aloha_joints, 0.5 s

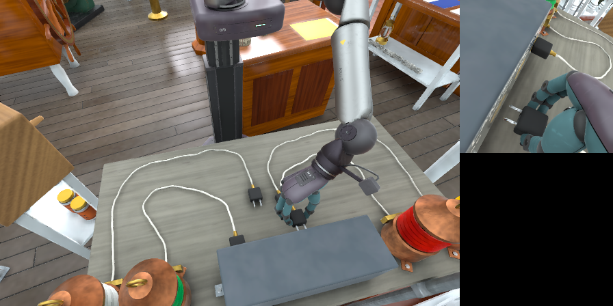R joints -43 93 -60 60 32 48 107, 683 45 917, 25 0 -97, 0 -100 0, 29, tips 15 24 124, 24 68 125, 7 68 125, -11 43 56, -22 41 51. Torso joints 884. Base. Camera 884 -147 1477, -61 10 -78, 20 98 -4
[-0.748, 1.632, -1.048, 1.052, 0.566, 0.839, 1.862, 0.30, 0.015, 0.024, 0.124, 0.024, 0.068, 0.125, 0.007, 0.068, 0.125, -0.011, 0.043, 0.056, -0.022, 0.041, 0.051, 0.884, 0.000, 0.000, 0.000]

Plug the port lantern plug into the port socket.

[-0.694, 1.655, -1.065, 0.936, 0.548, 0.895, 1.881, 0.15, 0.020, 0.065, 0.106, 0.021, 0.046, 0.117, 0.005, 0.047, 0.115, -0.011, 0.044, 0.055, -0.021, 0.041, 0.051, 0.884, 0.000, 0.000, 0.000]
